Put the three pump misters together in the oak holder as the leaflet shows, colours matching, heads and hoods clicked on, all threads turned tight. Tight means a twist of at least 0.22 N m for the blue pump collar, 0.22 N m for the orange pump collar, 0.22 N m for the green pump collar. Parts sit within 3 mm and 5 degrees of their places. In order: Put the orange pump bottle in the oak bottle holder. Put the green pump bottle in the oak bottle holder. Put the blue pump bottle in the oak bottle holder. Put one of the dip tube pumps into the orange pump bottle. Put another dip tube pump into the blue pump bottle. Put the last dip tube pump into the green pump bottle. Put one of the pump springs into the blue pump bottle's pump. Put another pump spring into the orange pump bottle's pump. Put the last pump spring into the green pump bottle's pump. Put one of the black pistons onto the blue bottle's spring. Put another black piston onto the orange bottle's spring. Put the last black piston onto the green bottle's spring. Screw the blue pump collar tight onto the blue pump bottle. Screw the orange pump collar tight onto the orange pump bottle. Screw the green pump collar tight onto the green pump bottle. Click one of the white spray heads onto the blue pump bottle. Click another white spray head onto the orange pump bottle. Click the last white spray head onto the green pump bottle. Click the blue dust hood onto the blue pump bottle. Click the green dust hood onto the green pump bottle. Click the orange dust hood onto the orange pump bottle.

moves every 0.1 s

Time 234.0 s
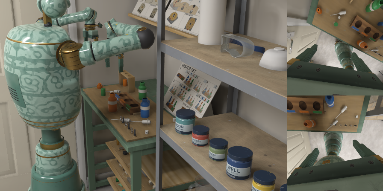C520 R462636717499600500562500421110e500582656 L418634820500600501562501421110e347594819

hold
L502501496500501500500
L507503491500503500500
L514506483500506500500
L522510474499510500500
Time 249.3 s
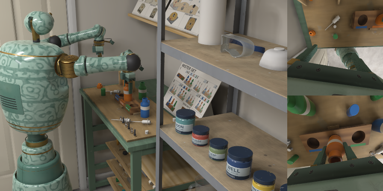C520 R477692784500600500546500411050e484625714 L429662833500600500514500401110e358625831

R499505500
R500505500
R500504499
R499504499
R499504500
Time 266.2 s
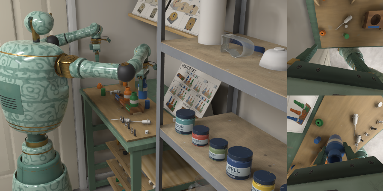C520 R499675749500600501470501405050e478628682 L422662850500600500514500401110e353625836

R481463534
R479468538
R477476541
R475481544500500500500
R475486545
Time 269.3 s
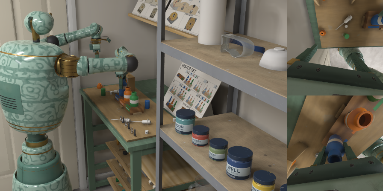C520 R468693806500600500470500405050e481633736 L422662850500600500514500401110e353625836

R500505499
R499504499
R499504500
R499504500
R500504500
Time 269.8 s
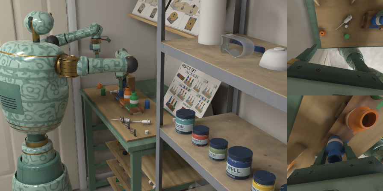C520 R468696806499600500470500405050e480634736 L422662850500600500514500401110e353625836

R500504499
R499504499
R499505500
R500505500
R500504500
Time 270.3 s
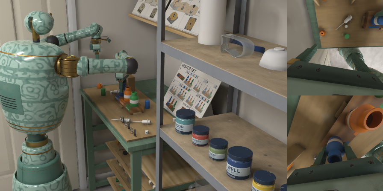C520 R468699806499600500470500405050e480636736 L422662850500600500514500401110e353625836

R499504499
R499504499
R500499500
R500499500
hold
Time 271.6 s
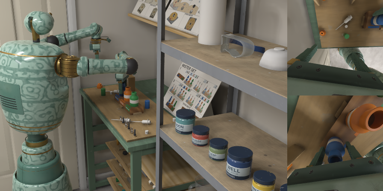C520 R468700806499600500470500405066e480636736 L422662850500600500514500401110e353625836

hold
R500492499
R500483499
R499469499500500499500
R500458497
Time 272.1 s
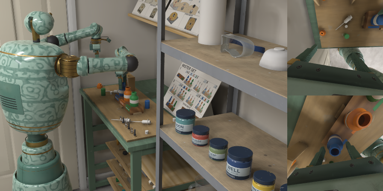C520 R468689806500600500470500404066e481632736 L422662850500600500514500401110e353625836

R502459487
R503468474500501501476
R506484460500502502500
R507498451500502502500
R507505447500502502500
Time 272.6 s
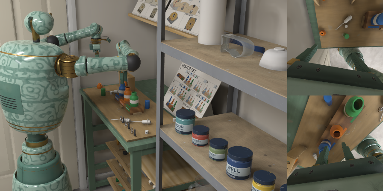C520 R471679787498600501468501405042e484626719 L422662850500600500514500401110e353625836

R507506446500502502500
R507505447500503502500
R508505447500503502500
R508505446500502503500
R507505447500502503500
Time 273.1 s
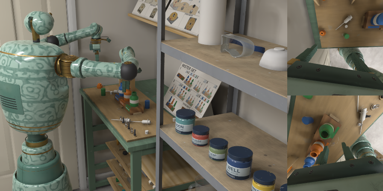C520 R475681758495600503464501407042e480629688 L422662850500600500514500401110e353625836

R507506447500502502500
R508507447500502502500
R508510448500503502500
R507515450500503502500
R506523455500502501500e470503467
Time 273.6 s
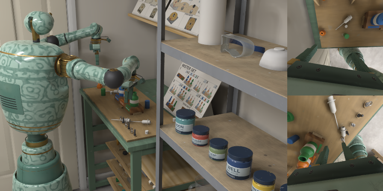C520 R479688730491600505459501409042e465630660 L422662850500600500514500401110e353625836

R506530461500502501500e474503474
R504532473e484504486
R502531485
R501523494
R500513498
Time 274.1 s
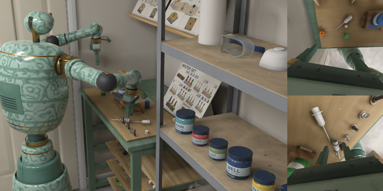C520 R481703719491599504458500409042e457632653 L422662850500600500514500401110e353625836

R500506499
hold
hold
hold
R500504500500501500497
R500509500500501500495
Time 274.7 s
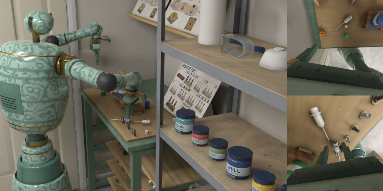C520 R481705719491599504458500409039e458632653 L422662850500600500514500401110e353625836

R500513500500500500500
R501515500
R501512500
R500507499
R499503499
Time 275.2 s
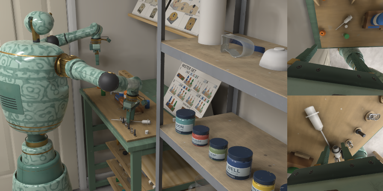C520 R481711719491599504458500409037e459632655 L422662850500600500514500401110e353625836

R500501500
hold
hold
R499499500500499500475
hold
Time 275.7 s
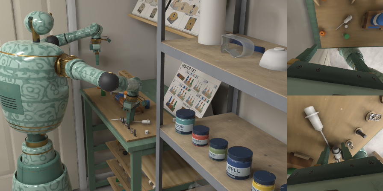C520 R481712719491599504458500409032e459632655 L422662850500600500514500401110e353625836

hold
hold
hold
R500500500500500500493
R500500500500500500504
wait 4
R500493500501501500500
R499484500500502499500e495502496
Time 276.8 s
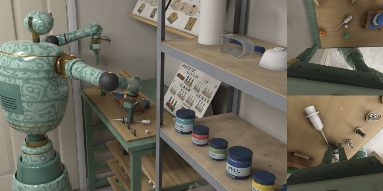C520 R481711719491599505458500409018e459632655 L422662850500600500514500401110e353625836

R497471503499506497500e493501494
R496461507497512495500e497498497
R493461512494520493500e506497505
R491464516492527491500e516497515
R489470518489531491500
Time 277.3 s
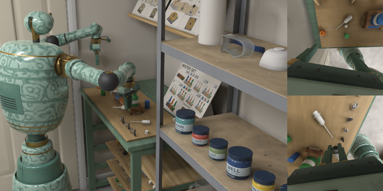C520 R478692724503600498433500426018e460631656 L422662850500600500514500401110e353625836

R488475519488533491500
R487478519486534492500
R486478519485534493500
R487478519484534495500
R487478519484534498500e524493555
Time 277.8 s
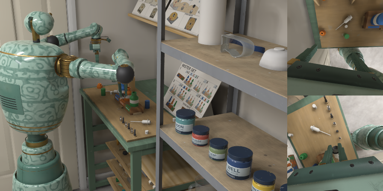C520 R471679735506595468402500482018e478630681 L422662850500600500514500401110e353625836

R488478519484534500500e516487550
R490477520484535501500e511481543
R492478520484535504500e506479537
R494477521485534506500e503480530 Le500499500
R495477522487534507500e501483525 Le500499501
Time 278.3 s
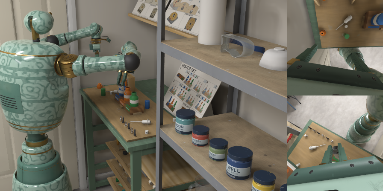C520 R466667747471580448412499547018e483620704 L422662850500600500514500401110e353625836

R497477524488534509500e499487520
R499476525489534511500e498488516
R501477526490534512500e499494511
R504477528493534513500
R507477529495534515500
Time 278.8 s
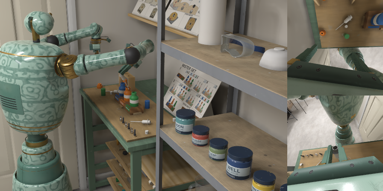C520 R467654762426559467459500591018e483616712 L422662850500600500514500401110e353625836

R509479529497534516500
R510481530498534516500
R511485531501534517500
R512490530503534516500
R512502525503529513500
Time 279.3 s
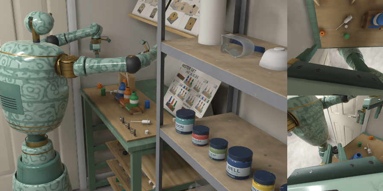C520 R473645779408533521522500598018e484627707 L422662850500600500514500401110e353625836

R509512518503521510500
R505514510502512505500
R501512503501505501500
R499507500
hold
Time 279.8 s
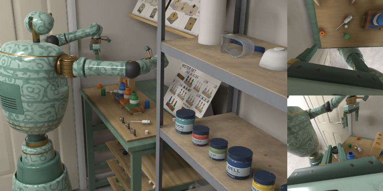C520 R476651784412524541542500591018e484631703 L422662850500600500514500401110e353625836

hold
hold
R499507501
R499515502501500500500
R499522502
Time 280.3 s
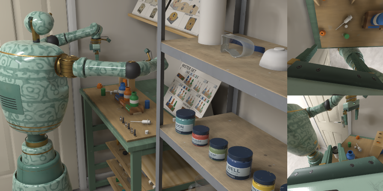C520 R476655785412523541542499591018e484632704 L422662850500600500514500401110e353625836

R500526501
R500528500
R499527500
R499521500
R500514500
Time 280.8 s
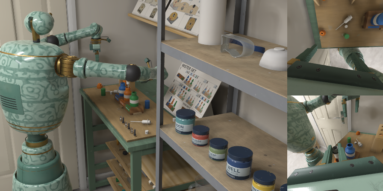C520 R476669785412523540541499591018e484637706 L422662850500600500514500401110e353625836

R500507500
hold
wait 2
R499500499500500501500
R499501498
R500503498
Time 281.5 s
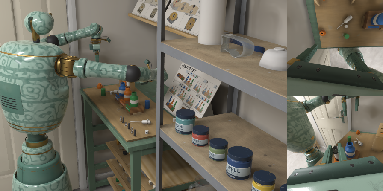C520 R476671785411523541542500591018e484638707 L422662850500600500514500401110e353625836

R500504499
R499505500
R499505500
R500504500
R500504499
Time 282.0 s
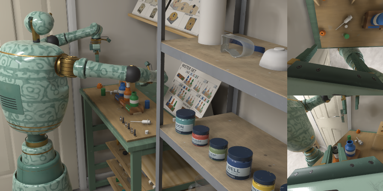C520 R476673785411523541542500591018e484639707 L422662850500600500514500401110e353625836

R499505499
R499505500
R499505500
R500505500
R500505500
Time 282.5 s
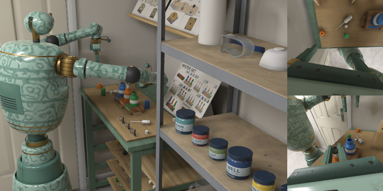C520 R476676785411523540542500591018e484640708 L422662850500600500514500401110e353625836

R499504499
R499504499
R500505500
R500505500
R499505500
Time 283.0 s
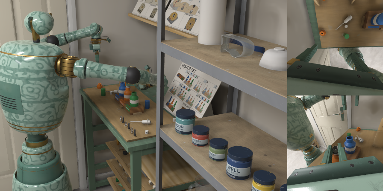C520 R476679784411523540542500591018e483641709 L422662850500600500514500401110e353625836

R499505500
R500504500
R500504499
R499505499
R500499500
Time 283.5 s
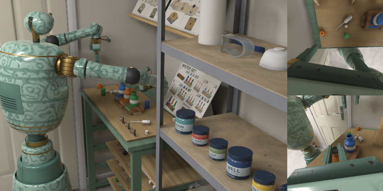C520 R476681784411522541542500591018e483642710 L422662850500600500514500401110e353625836

R500499500
hold
hold
hold
hold
R500500499500500500520
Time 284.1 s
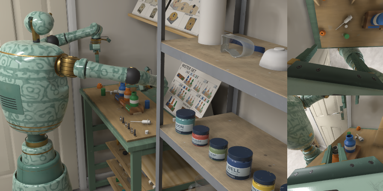C520 R476681785411523540542500591018e483642710 L422662850500600500514500401110e353625836

hold
R499499500
R499499500
hold
hold
R500492499
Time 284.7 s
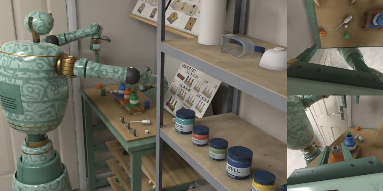C520 R476681784411523540541500591038e483642709 L422662850500600500514500401110e353625836

R500484498500500500504
R504475489499500497500
R509472478497499493500
R514487466495499489500
R518505457494499487500
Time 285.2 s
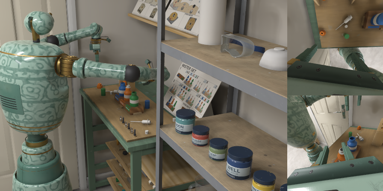C520 R480672775414534539541500591042e483636700 L422662850500600500514500401110e353625836

R521514454494498486500
R522517454494498485500
R521519454493498485500
R521519453493498485500
R522519453494498484500
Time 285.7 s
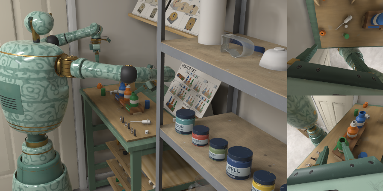C520 R491680750426560531539500592042e480633686 L422662850500600500514500401110e353625836

R522519453494498484500
R522519453493498485500
R522520454493498485500
R521523456494498485500
R520526459495498486500
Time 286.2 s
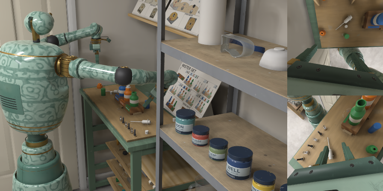C520 R503691724446581521536500593042e475631674 L422662850500600500514500401110e353625836

R516529468496499489500
R510528479497500493500
R505521489498500496500
R502513496
R500506499
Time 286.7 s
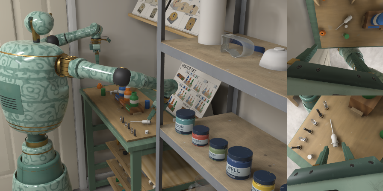C520 R509704714455588517535500594042e474632673 L422662850500600500514500401110e353625836

hold
hold
hold
hold
R498505501500499499500
R497510502
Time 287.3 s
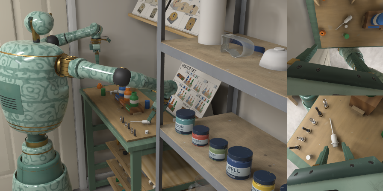C520 R508706714456588516534500594042e474632673 L422662850500600500514500401110e353625836

R498515501500499500500
R499518500
R500514500
R500508500
R499504500
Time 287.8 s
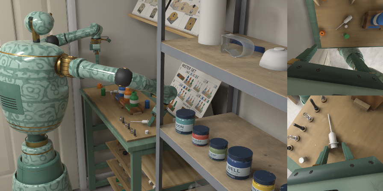C520 R508713714456588516534500594042e475633676 L422662850500600500514500401110e353625836

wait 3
R499500500500500500470
hold
hold
R500500500
hold
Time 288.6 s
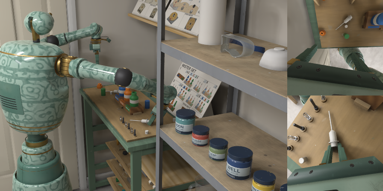C520 R508713714456588515534500594018e475633676 L422662850500600500514500401110e353625836

R500500500501500500493
R500500500501500500504
hold
hold
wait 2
R499493500500500499500
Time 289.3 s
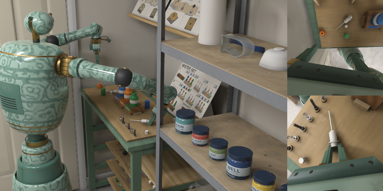C520 R508713715456588516534500594018e475633676 L422662850500600500514500401110e353625836

R498484502499498498500
R494475510498493494500
R490471520497487490500
R487470527497483487500
R486471531498480485500
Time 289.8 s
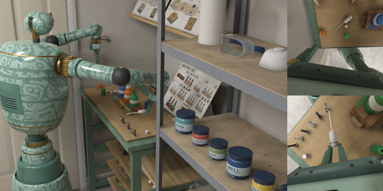C520 R504699724470595504512500599018e473631671 L422662850500600500514500401110e353625836

R486472533499479484500
R485472533500479484500
R485472534502479484500
R486472535503479484500
R486471535504480485500
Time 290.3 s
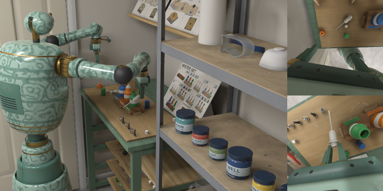C520 R496683744501600500472500596018e474630674 L422662850500600500514500401110e353625836

R486471536505480485500
R485471537507479485500
R485471537508479486500
R485471537509479487500e507495515
R484470538510479487500e505492514 Le500499500
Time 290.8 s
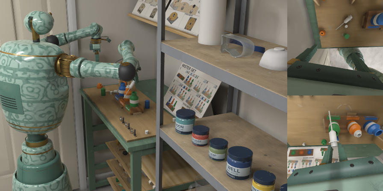C520 R488667765525595520436501577018e479628683 L422662850500600500514500401110e353625836

R483470538512479488500
R482469538513479489500
R482469539513479491500
R481470539514479492500
R480471540516479492500
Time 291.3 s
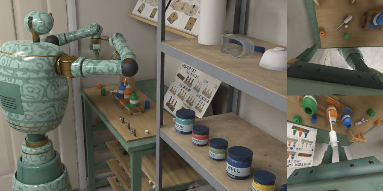C520 R479651787528580553411501546018e481625691 L422662850500600500514500401110e353625836

R479473541517478493500
R478481541517477495500
R478491539517478497500
R484507529514484499500
R490521517509490500500
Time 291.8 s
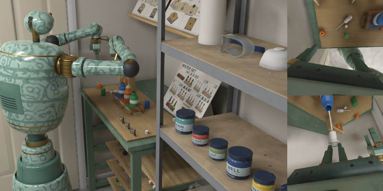C520 R469647807510560579401501511018e483628696 L422662850500600500514500401110e353625836

R495521508505495500500
R499515502502498501500
hold
R500502499
hold
hold
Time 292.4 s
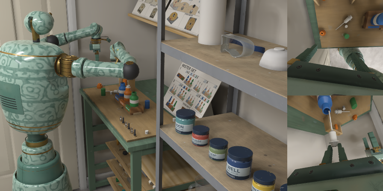C520 R468652808507558581400500508018e482630695 L422662850500600500514500401110e353625836

R503504502503500500500
R506510505506501499500
R505518504505501500500e499504496
R502525501e499504498
R500527499e499507499
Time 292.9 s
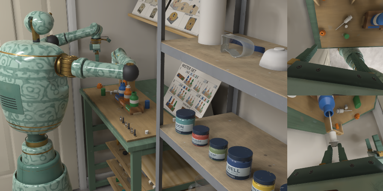C520 R470660810507553584400500509018e482632693 L422662850500600500514500401110e353625836

R499527499e500507498
R499521500
R499513500
R499507499
hold
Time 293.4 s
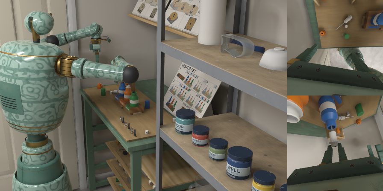C520 R470670809507553584400500509018e482635693 L422662850500600500514500401110e353625836

hold
R500499500
hold
R498500500
R497502499
R497503499
R499504499
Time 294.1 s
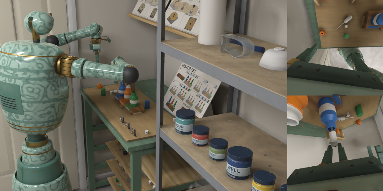C520 R469671809508553584400500509018e482636694 L422662850500600500514500401110e353625836

R499505500
R500505500
R500505500
R500505499
R499505499
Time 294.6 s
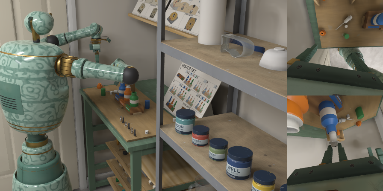C520 R469674809507553584400500509018e482637694 L422662850500600500514500401110e353625836

R499504500
R499504500
R500505500
R500505499
R499505499
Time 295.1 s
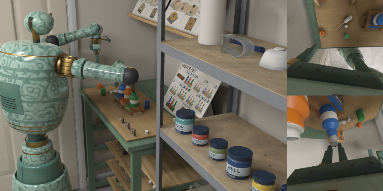C520 R469677809508553584400500509018e482638694 L422662850500600500514500401110e353625836

R499504500
R500504500
R500505500
R499505500
R499504500
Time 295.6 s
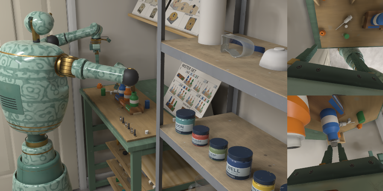C520 R469680809507553584400500509018e482639694 L422662850500600500514500401110e353625836

R500504500
R500505499
R500505499
R500499500
hold
